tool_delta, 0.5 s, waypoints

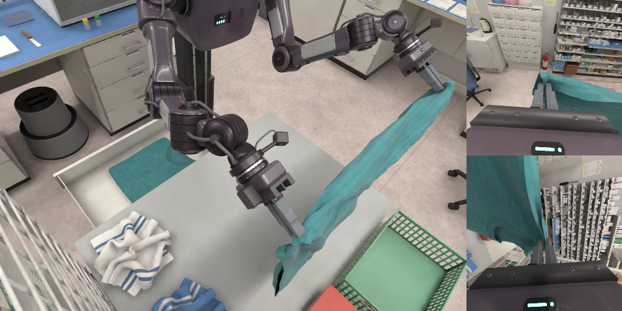R 143 484 215, 62 42 -66, 29 -91 -31, 5. L 592 486 642, 63 42 -66, -73 1 -69, 4. Base. Camera 1816, 5 79 61, 100 -7 0

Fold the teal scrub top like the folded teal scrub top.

R501486544500500500502 L486499544500500500496 B499501500
